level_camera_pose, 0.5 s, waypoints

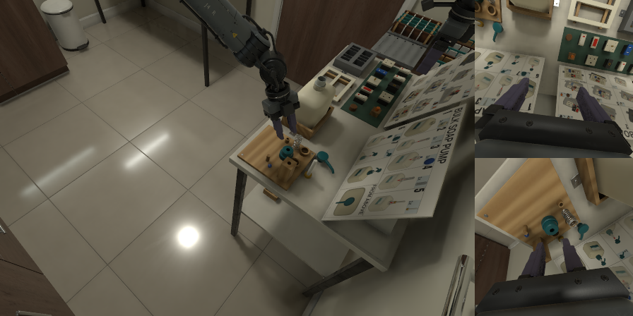R 187 599 527, 34 90 -27, 88 -19 44, 36. L 578 415 656, 0 100 0, 63 0 78, 94. Base. Camera 1505, 5 82 57, 100 -6 0
R547650382534590473588481544036 L644604414500600500563500578094 B500500500

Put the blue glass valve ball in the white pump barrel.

R537666367500600500593500536036
